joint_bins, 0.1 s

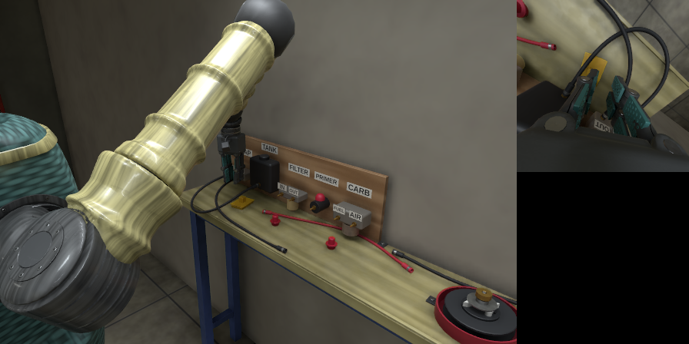R joints 126 5 41 86 -44 -59 46, 796 60 102, 0 -2 -100, -9 100 -2, 26. Torso joints 535. Camera -135 -634 565, 79 50 -36, 53 -85 -2

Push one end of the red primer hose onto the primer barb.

128 132 129 131 124 127 115 59 128
